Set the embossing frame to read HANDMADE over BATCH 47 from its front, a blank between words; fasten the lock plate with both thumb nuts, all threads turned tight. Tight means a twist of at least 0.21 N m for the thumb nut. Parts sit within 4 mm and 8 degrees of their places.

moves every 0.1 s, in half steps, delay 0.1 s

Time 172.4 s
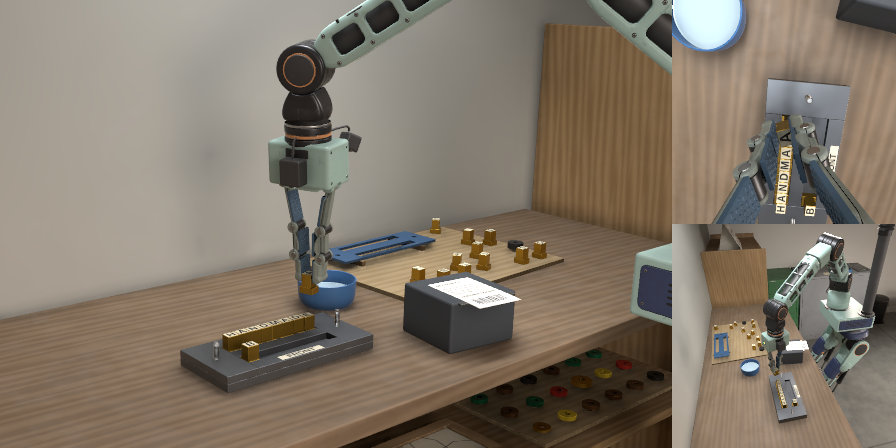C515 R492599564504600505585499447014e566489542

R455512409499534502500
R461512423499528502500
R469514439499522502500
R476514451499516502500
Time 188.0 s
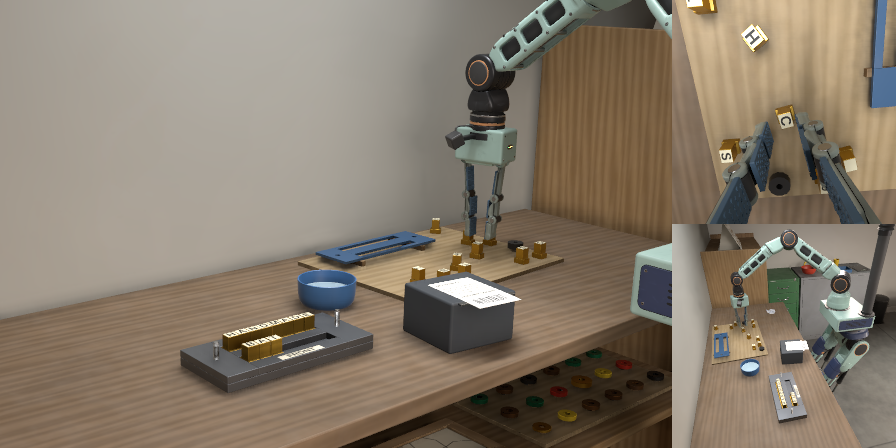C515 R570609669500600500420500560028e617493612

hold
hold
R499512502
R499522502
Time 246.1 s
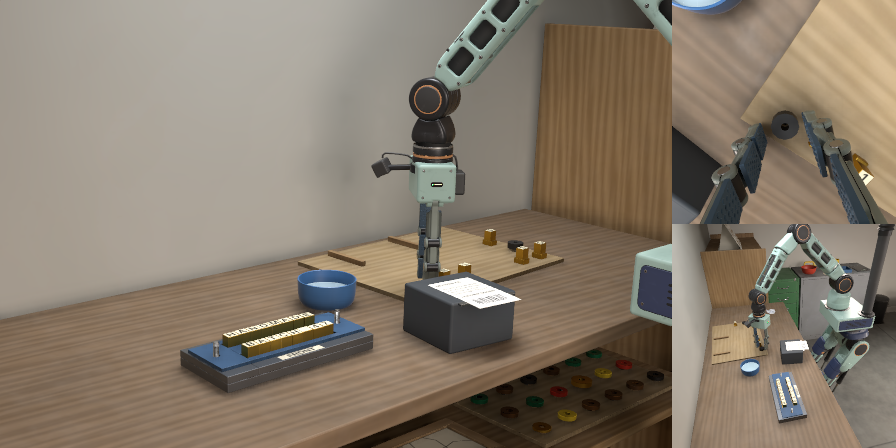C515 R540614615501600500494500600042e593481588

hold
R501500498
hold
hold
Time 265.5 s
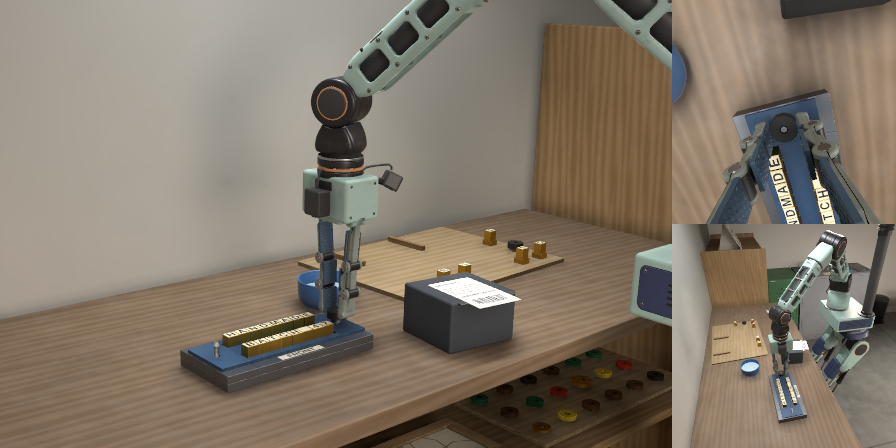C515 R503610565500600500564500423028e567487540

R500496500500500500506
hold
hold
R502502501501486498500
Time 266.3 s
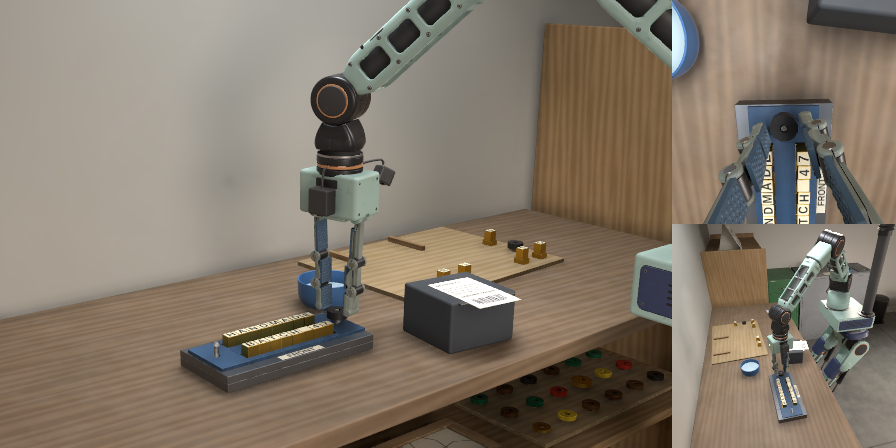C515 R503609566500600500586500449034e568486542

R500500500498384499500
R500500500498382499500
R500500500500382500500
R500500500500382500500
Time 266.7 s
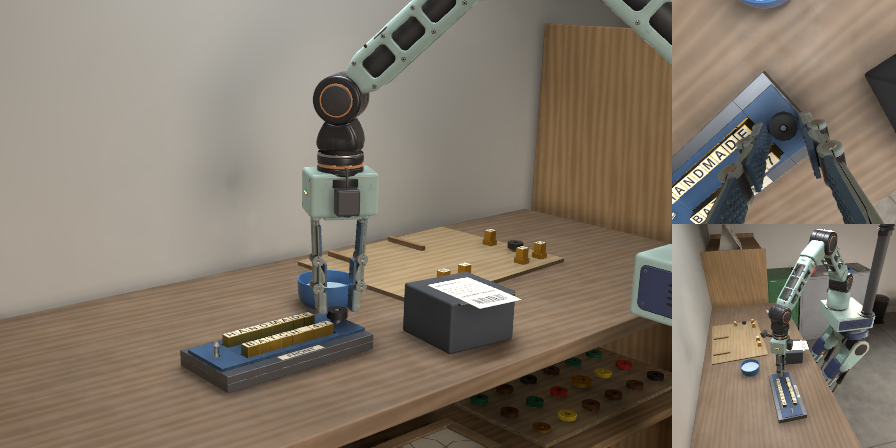C515 R503609565500600500594500534034e570485551

R500500500498382499500
R502502501498384499500
R502502501500384500500
R500500500500380500500
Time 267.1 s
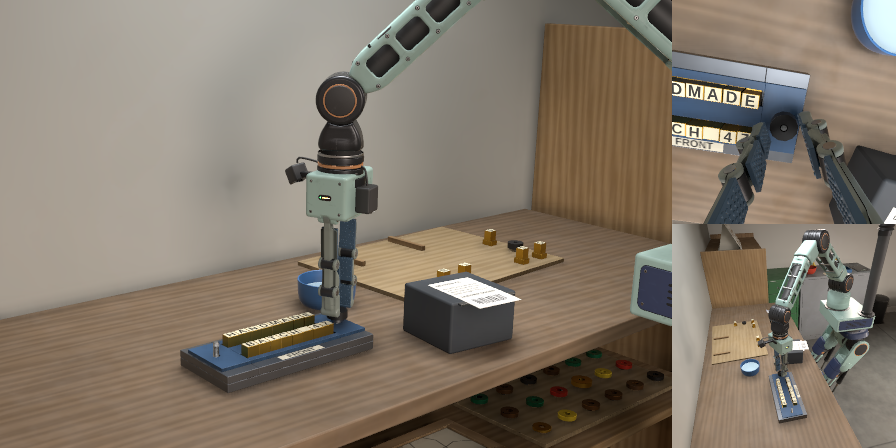C515 R503609566500600500533500594034e571485559

R500500500498380499500
R500500500498382499500
R500502500500382500500
R500500500500382500500
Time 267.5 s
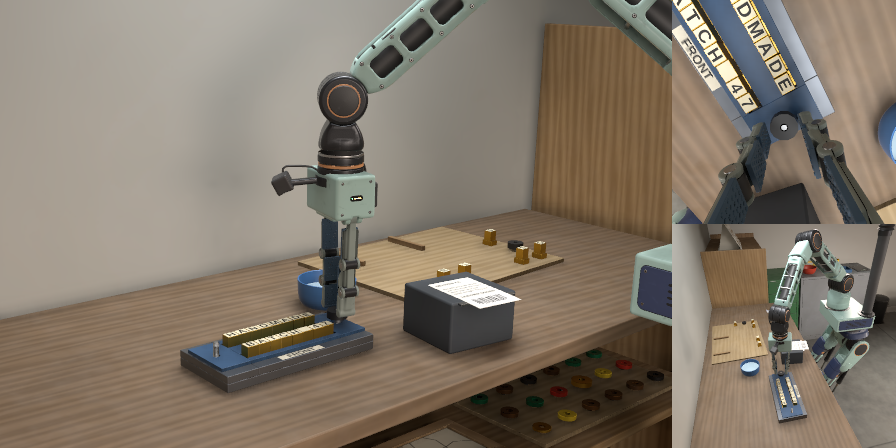C515 R503609566500600500446500584034e573487568

R502500501500382500500
R500500500500382500500
R500500500498382499500
R500502500498386499500
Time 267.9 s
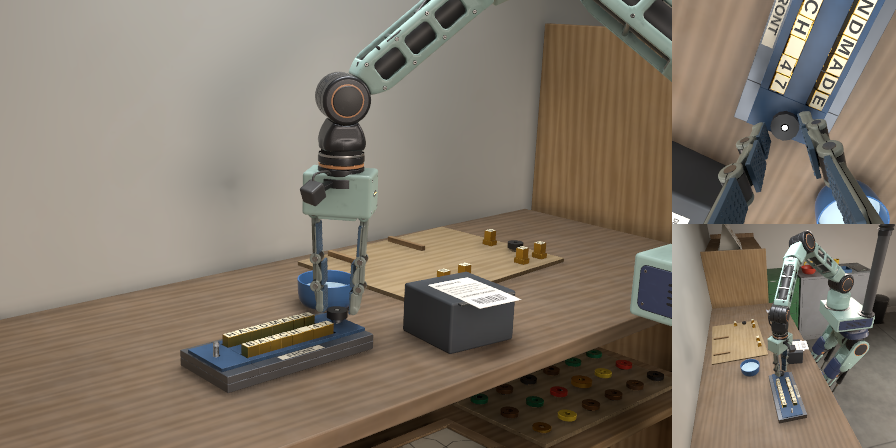C515 R503609566500600501401500511034e574490576

R499506502500400500500
R500506500500420500485
R500504500500460500500
R500502500500488500500
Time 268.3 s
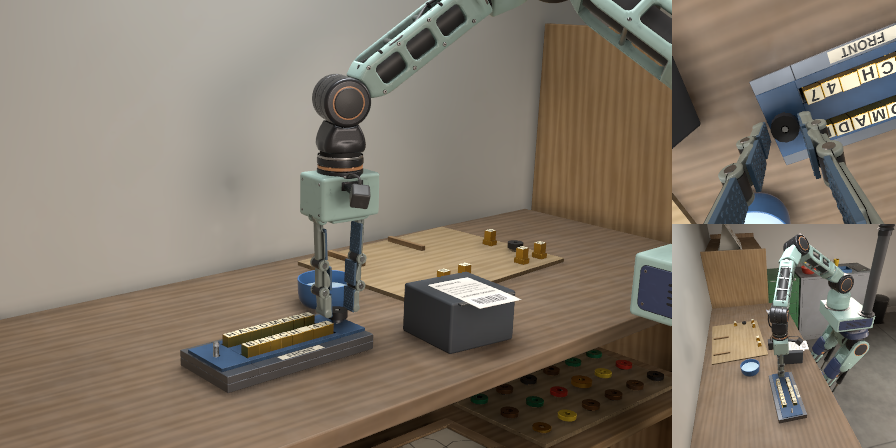C515 R503610566500600501420501440031e575494582

hold
hold
hold
R503502499500516500500
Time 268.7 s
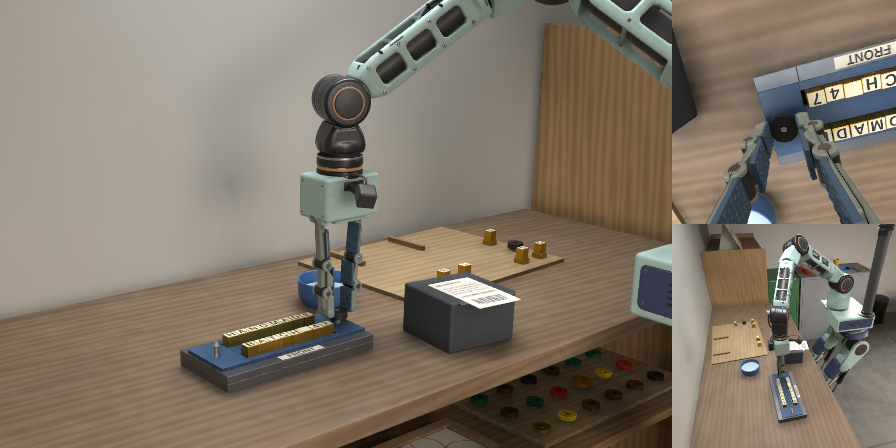C515 R503610566500600501424501436028e575494583

R503502499500550500500
R503502499500582500500e498490483
R503502499500604500500
R502502501500604500500
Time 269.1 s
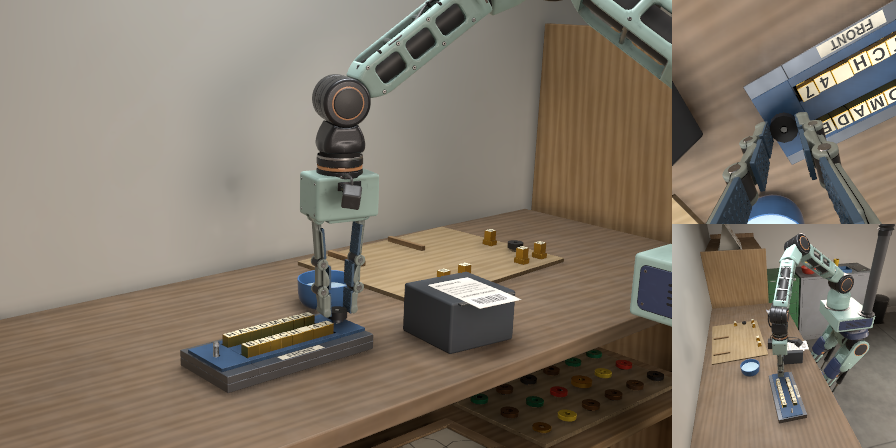C515 R503610566500600500410500456028e574493580

R502502501500578500500
R502502501500552500500
R502502501500542500500
R502502501500540500500
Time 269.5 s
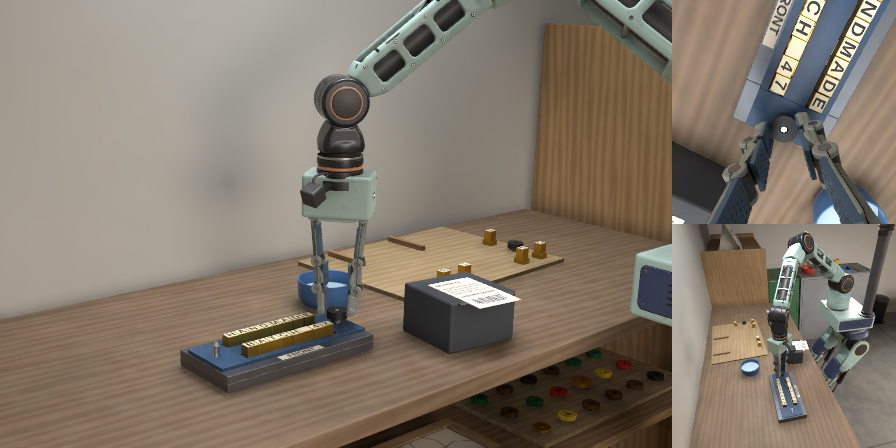C515 R503610566500600500403500523028e574490576

R502502501500540500500
R500502500503552499500
R500502500503584499500
R502502501500610500500
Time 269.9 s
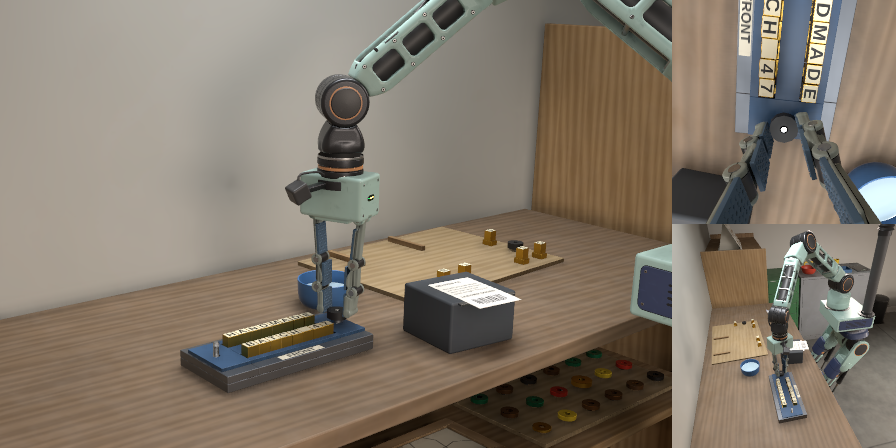C515 R503610566500600500412500548028e573489572

R502502501500620500500
R500500500503620499500
R500500500501622498500
R500500500503618499500
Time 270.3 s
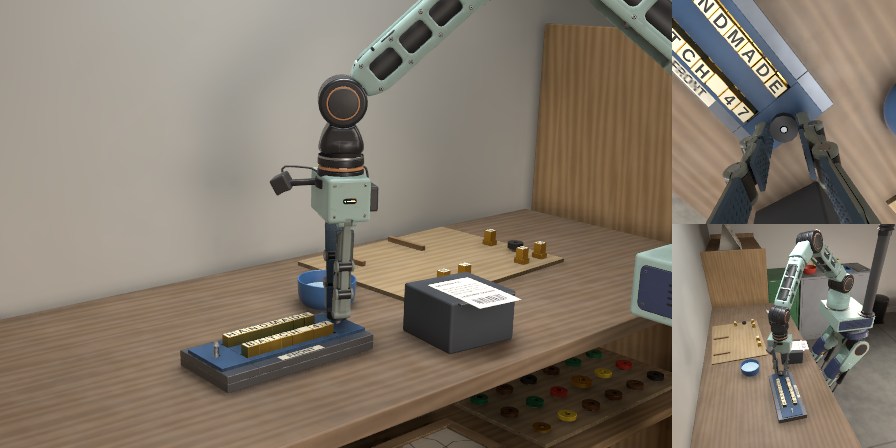C515 R503610566500600500485500599028e572486564

R500500500502620501500
R500500500502620501500
R500500500503618499500
R500500500503620499500
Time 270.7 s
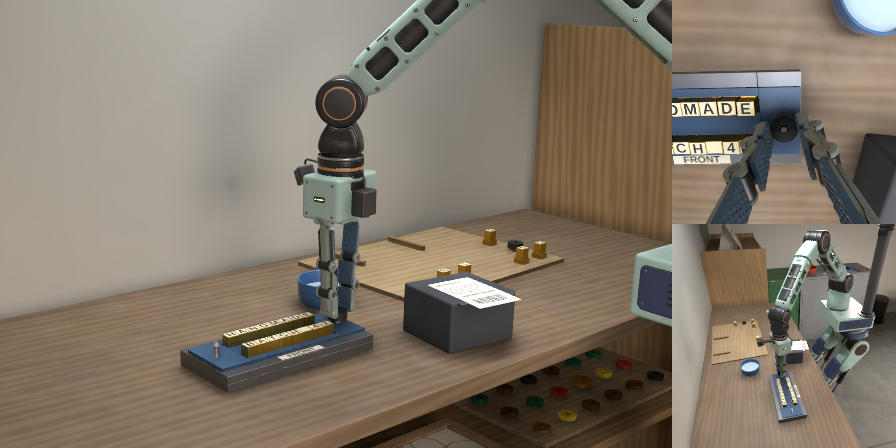C515 R503610566500600500568500574028e570485556

R500500500503618499500
R500500500503606499500
R499500502501574498500
R499500502500550500500
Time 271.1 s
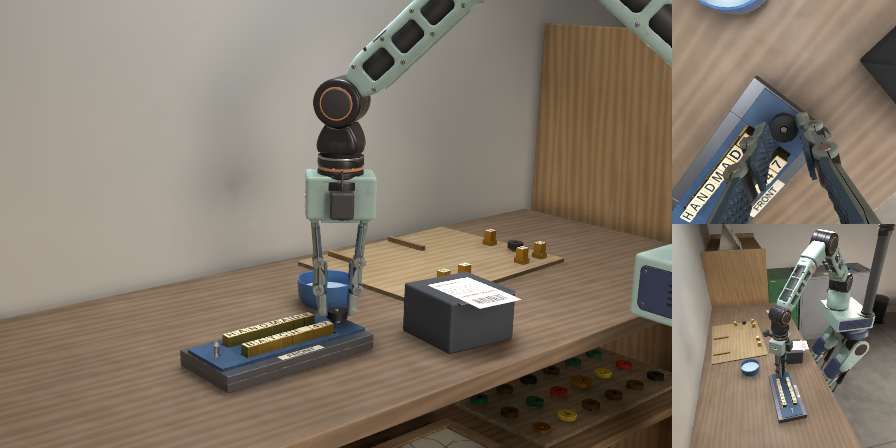C515 R503610565500600500600500505028e569485547

R499500502500540500500
R500500500500538500500
R500500500500540500500
R500500500500548500500
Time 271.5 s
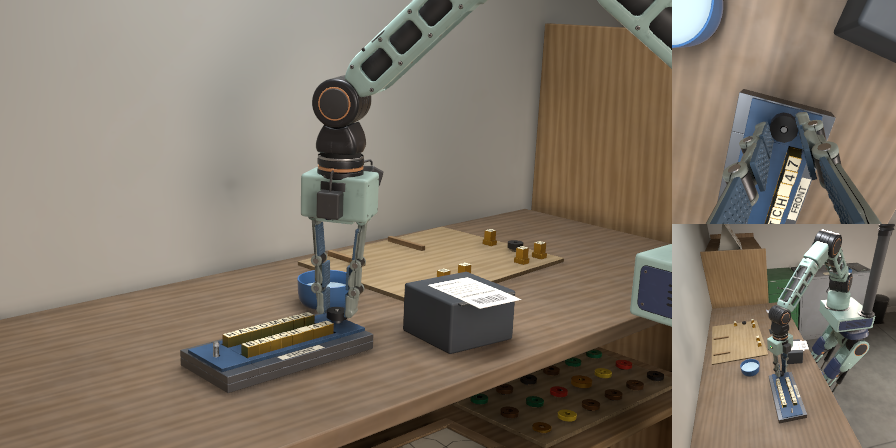C515 R503610565500600500593500463028e568486544

R500500500500566500500
R500500500500568500500
R500500500500540500500
hold
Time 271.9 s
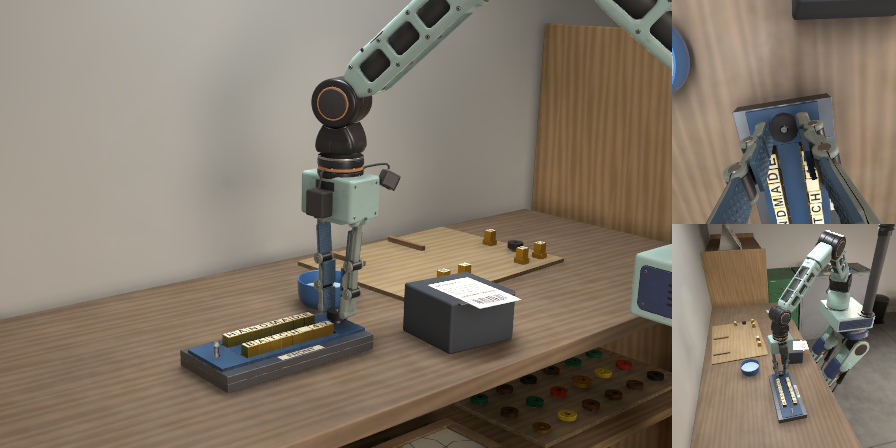C515 R503610565500600500568500426028e567487540

hold
hold
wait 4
R500502500500500500510
R500502500500500500506
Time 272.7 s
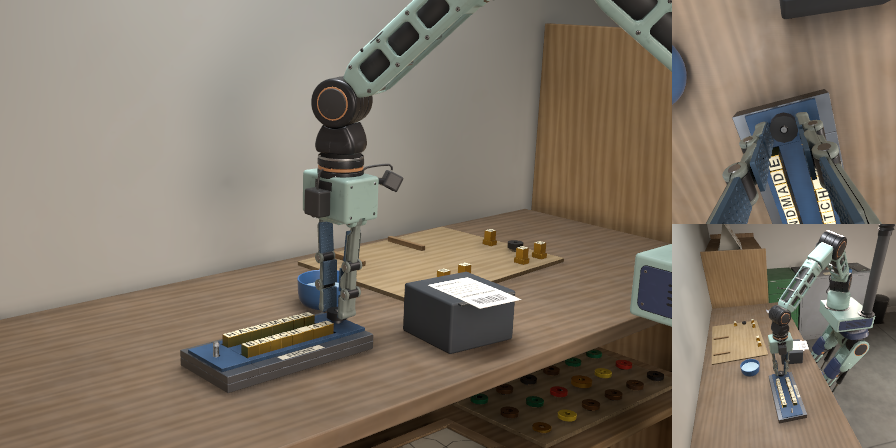C515 R503610565500600500564500423028e567487540

R500500500
hold
R500498500500486500500
R500496500501452498500
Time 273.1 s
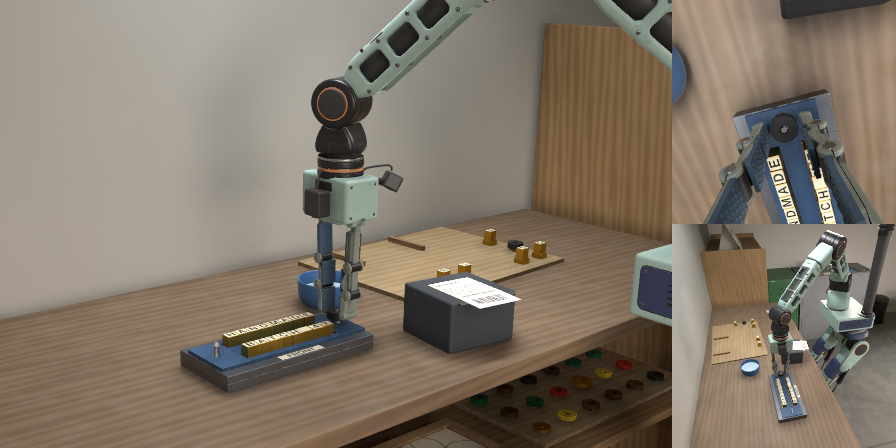C515 R503611566500600500564500423034e567487540

R500494500501418498500
R499496502500396500500
R502500501498384499500
R502500501498382499500
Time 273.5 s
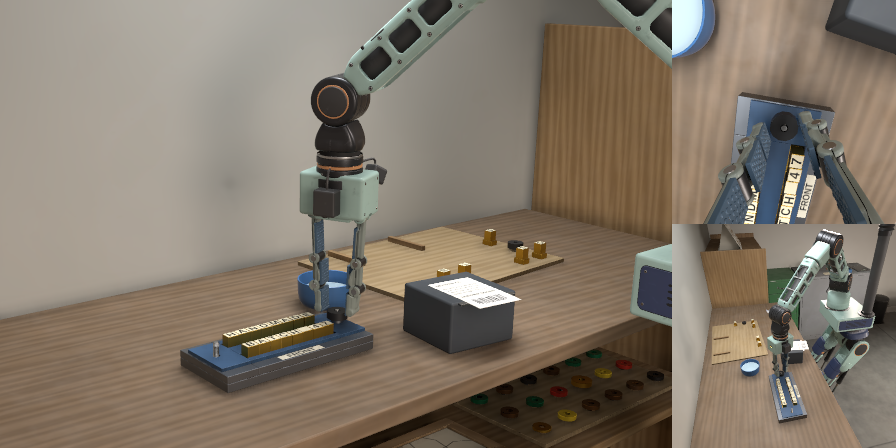C515 R503610566500600501595500468034e568486544

R500500500500380500500
R500500500500380500500
R500500500498382499500
R500500500498384499500
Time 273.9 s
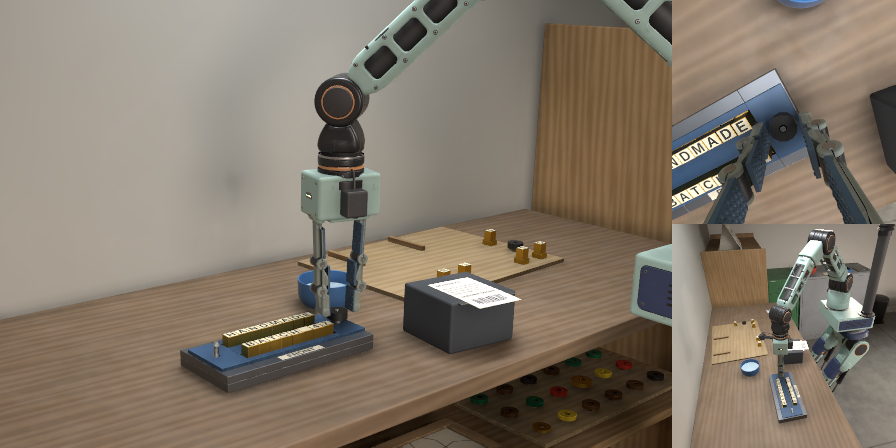C515 R503610566500600501584500554034e570485553

R500500500500384500500
R500500500500380500500
R500502500498382499500
R500502500498384499500
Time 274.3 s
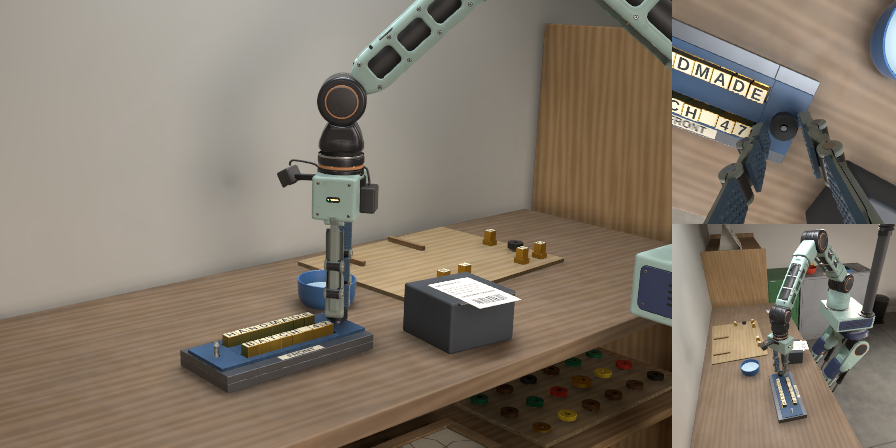C515 R503610566500600501521499598034e572485561

R500500500500380500500
R500500500500380500500
R500500500498384499500
R500502500498384499500
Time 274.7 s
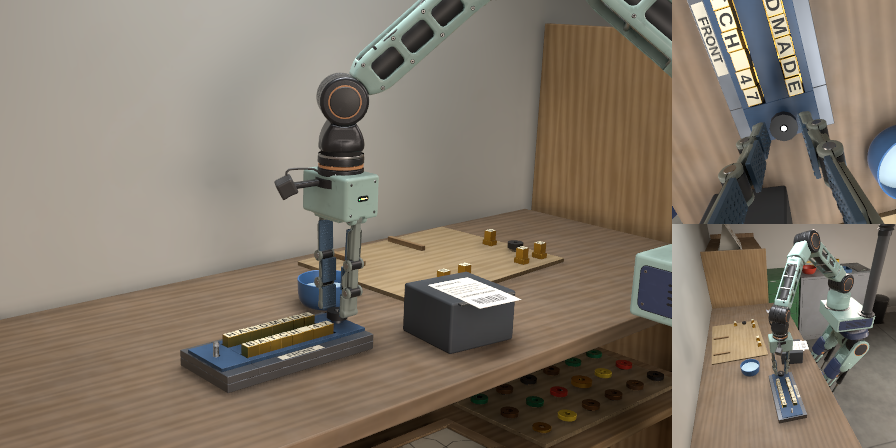C515 R503610566500600501428500570034e573488570

R502502501500382500500
R500500500500382500500
R500502500500384500500
R500506500500398500500
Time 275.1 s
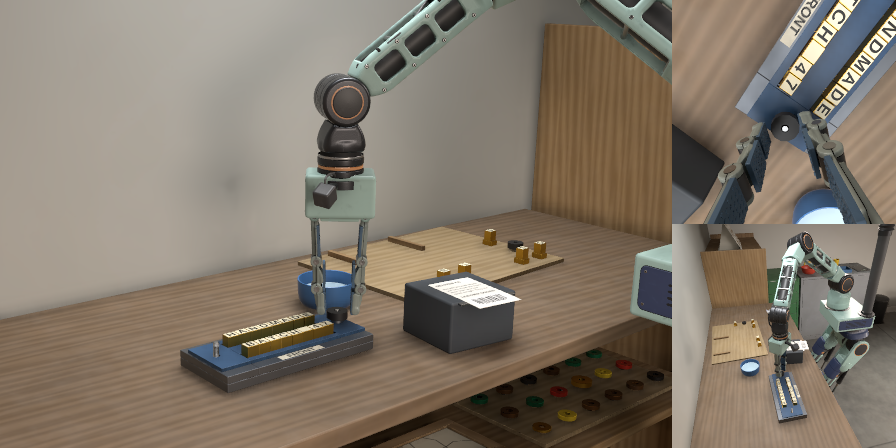C515 R503610566500600501401500488034e574491578

R503508499498422499485
R500504500498460499500
R499502502500488500500
hold
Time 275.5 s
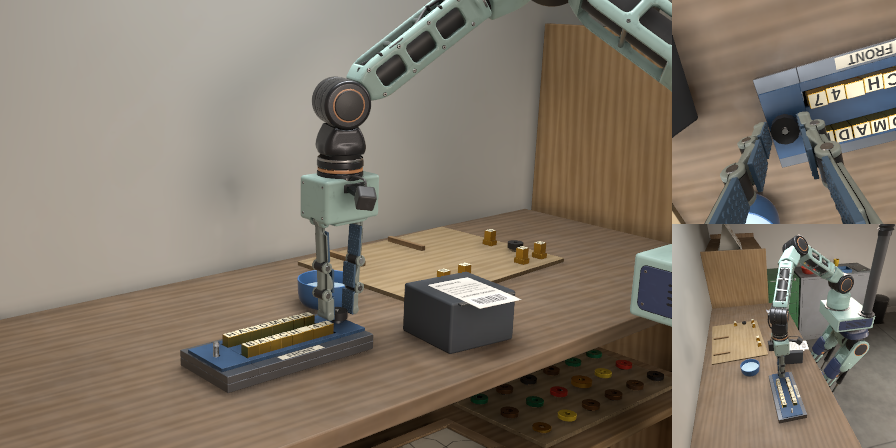C515 R503611566500600500423500436029e575495583

R502500501500502500500
hold
R502500501500516500500
R502500501500548500500
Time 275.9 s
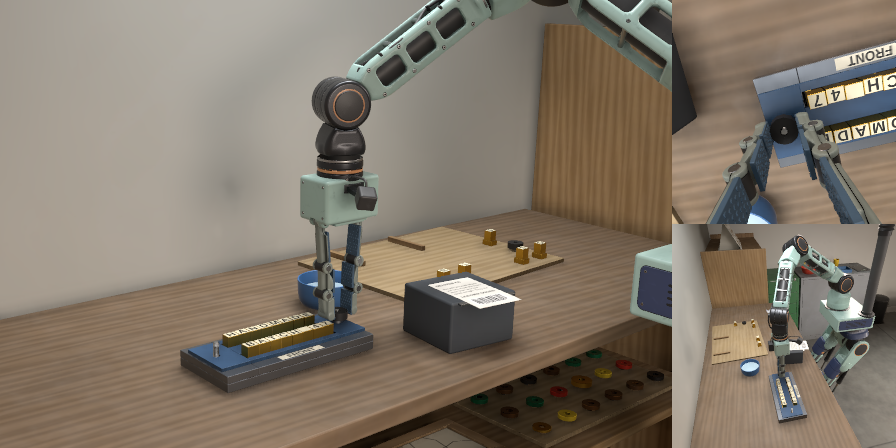C515 R503611566500600500423500436028e575494583

R502500501500582500500
R502500501500606500500
R502500501502618501500
R502500501503620499500
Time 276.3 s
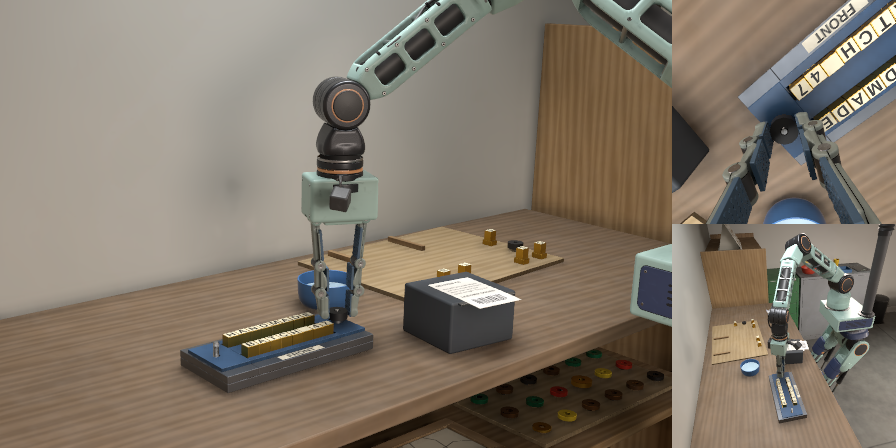C515 R503611566500600500404500474028e574492578

R502500501503622499500
R502500501503620499500
R502500501501610498500
R502500501501578498500
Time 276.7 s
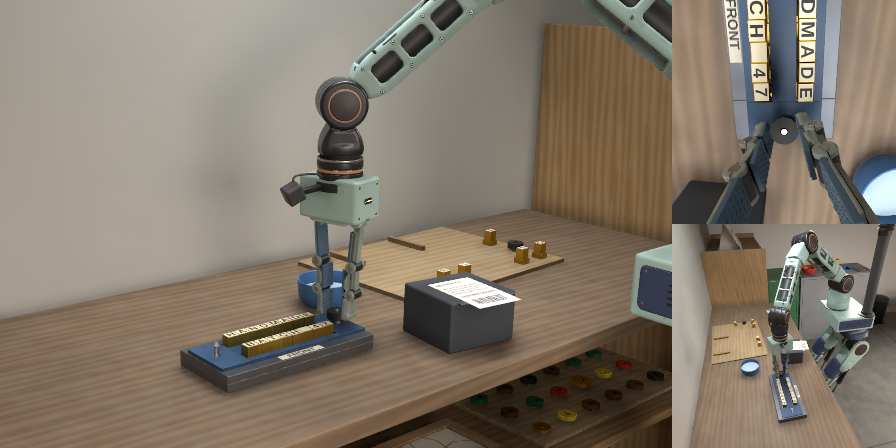C515 R503611566500600500426500568028e572488570

R502500501501550498500e498496487
R502500501501542498500
R502500501501540498500
R502500501501540498500
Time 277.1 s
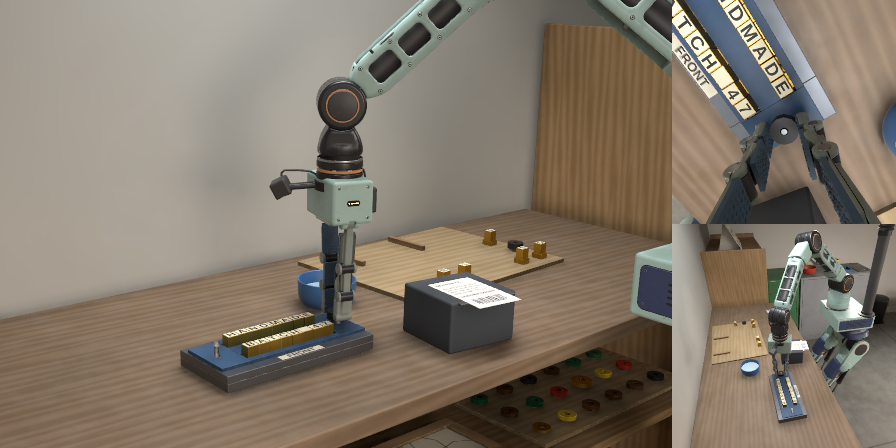C515 R503611566500600500464500593028e572487566

R502500501502552501500
R502500501502582501500
R502500501501610498500
R502500501501620498500
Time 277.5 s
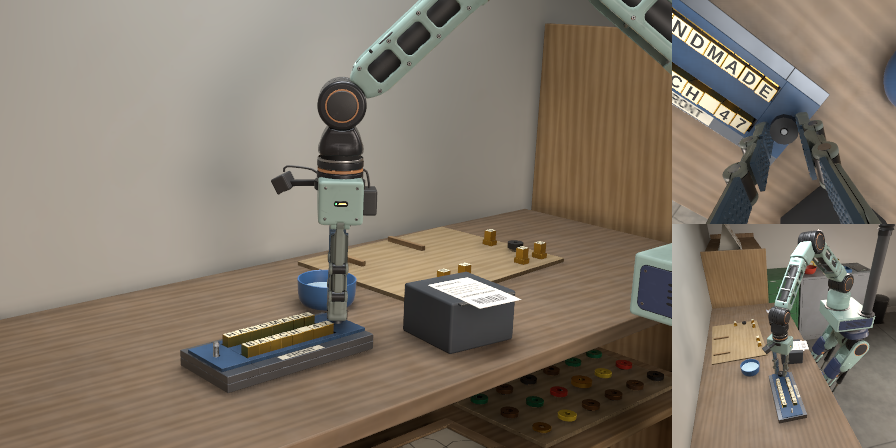C515 R503611566500600500497500600028e571486562

R503498499501618498500
R503498499503620499500
R503498499503618499500
R501498498501620498500
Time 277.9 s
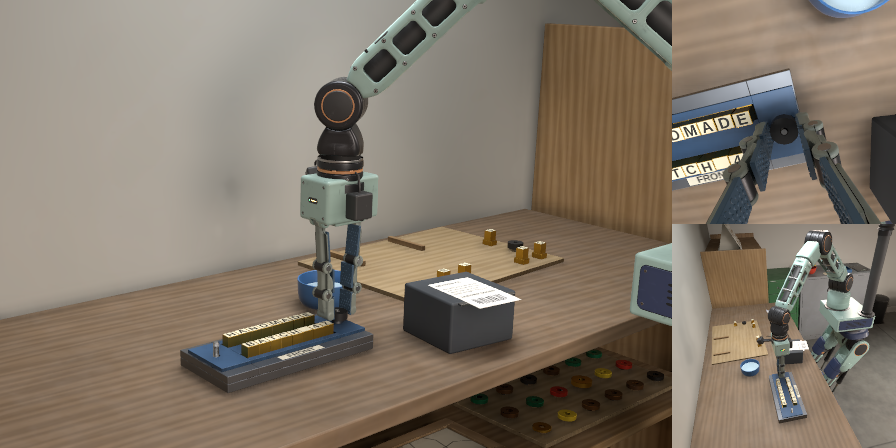C515 R503611566500600500582500557028e570485554

R501498498501620498500
R501498498503620499500
R500498500502614501500
R500498500500604500500
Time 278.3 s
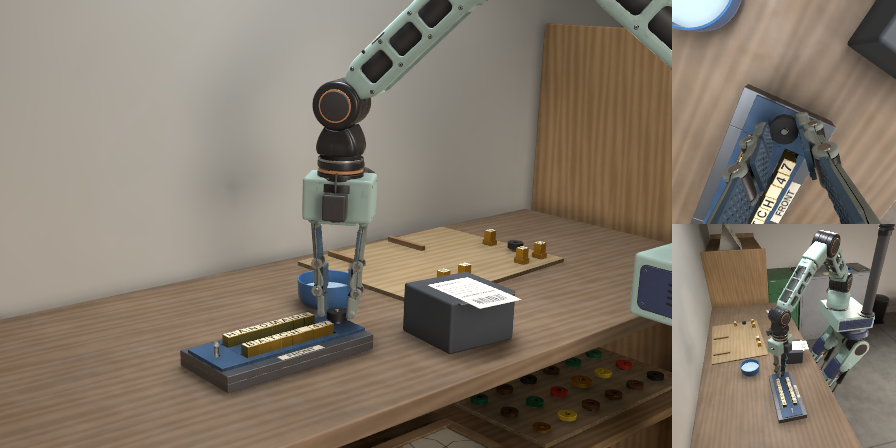C515 R503611566500600500598500482028e568486545

R498498499500578500500
R498498499500540500500
hold
hold
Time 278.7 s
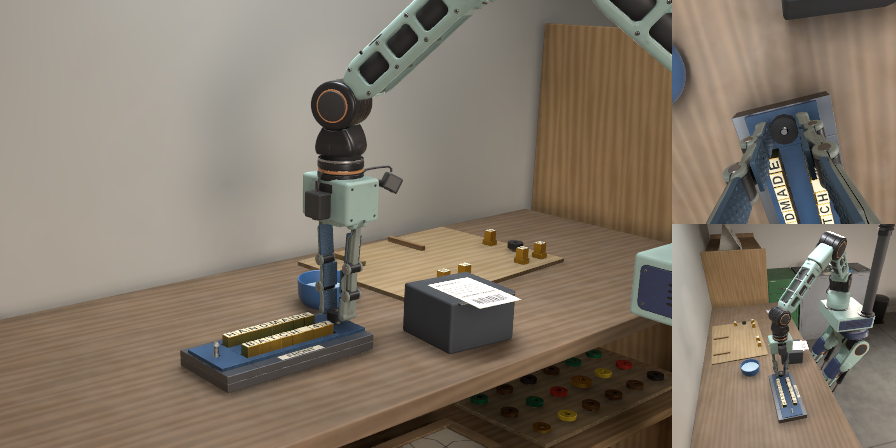C515 R503611566500600500564500423028e567487539

R498498499502500501510
R498498499502500501506
hold
hold
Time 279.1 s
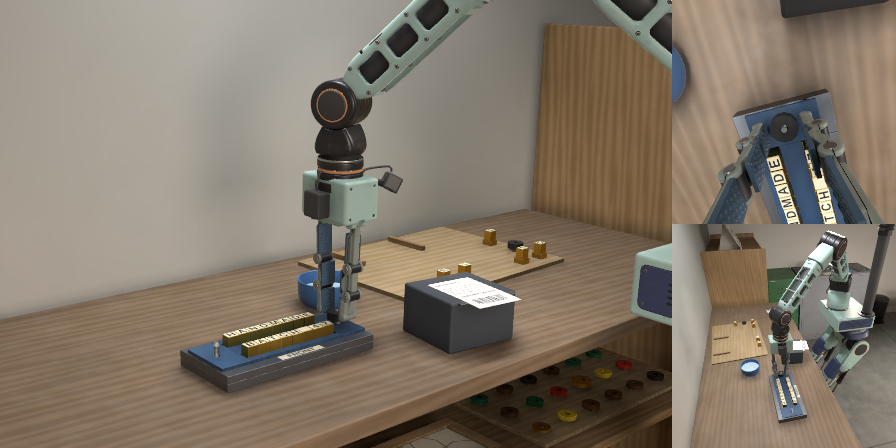C515 R503611565500600500564500423038e567487539

R502500501500498500500
R502496501498472499500
R500490500498440499500
R500490500500414500500
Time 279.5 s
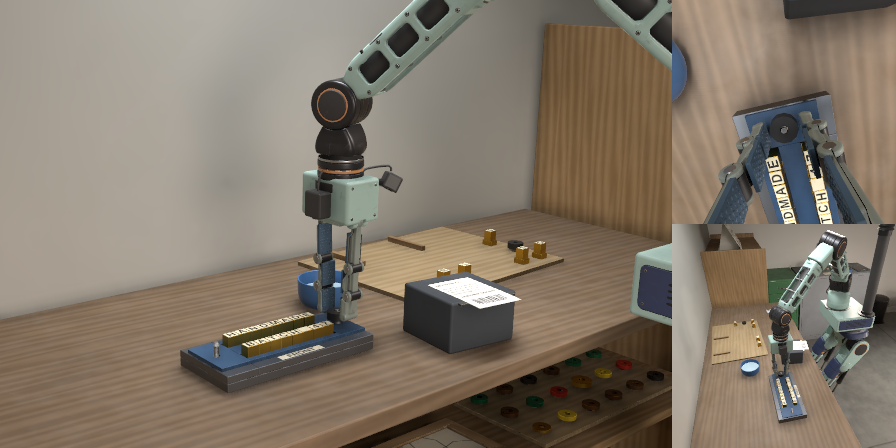C515 R503611566500600500570500429034e567487540

R500496500500402500500
R500500500501396498500
R499500502500394500500
R500500500498396499500
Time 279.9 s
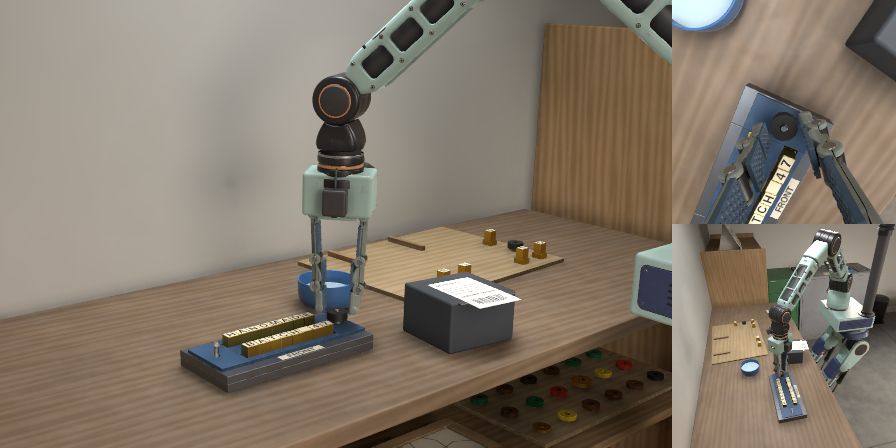C515 R503609566500600501600500493034e569485546

R502500501498394499500
R500502500500392500500
R500500500500394500500
R500500500498396499500
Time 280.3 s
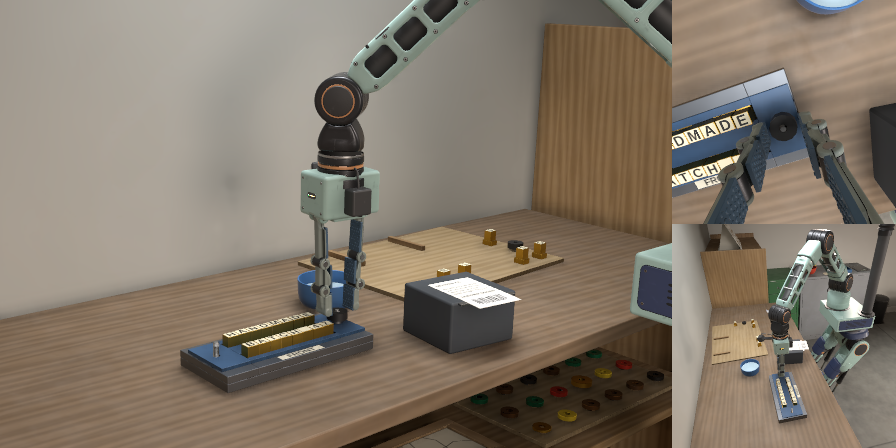C515 R503609566500600500574500567034e570485554

R500502500498396499500
R500504500500402500500
R500508500500414500485
R500508500500446500500
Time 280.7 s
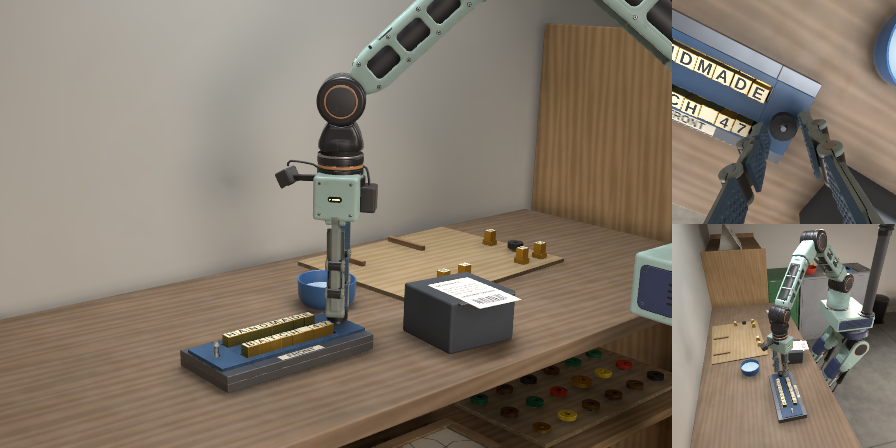C515 R503610566500600500507500600034e571486561

hold
R500500500500498500500
hold
hold
